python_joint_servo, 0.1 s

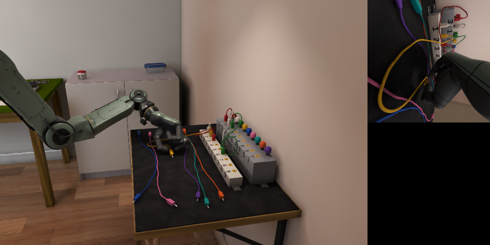R joints -28 21 83 -58 -89 14, 644 69 17, -9 -74 -67, 99 -16 4, 9, tips 22 36 129, 24 76 130, 8 52 89, -14 48 80. Torso joints 538. Base. Camera 443 -872 529, 24 90 -38, 97 -25 0
arm.servo_j([-0.487, 0.370, 1.447, -1.011, -1.561, 0.236])
arm.gripper.move(0.009)
arm.move_thumb(0.022, 0.036, 0.129)
arm.move_index(0.024, 0.076, 0.130)
arm.move_middle(0.008, 0.052, 0.089)
arm.move_ring(-0.014, 0.048, 0.080)
torso.move(0.538)
base.move(0.000, 0.000, 0.000)

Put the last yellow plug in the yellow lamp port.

arm.servo_j([-0.486, 0.366, 1.425, -1.011, -1.549, 0.259])
arm.move_middle(0.008, 0.053, 0.088)
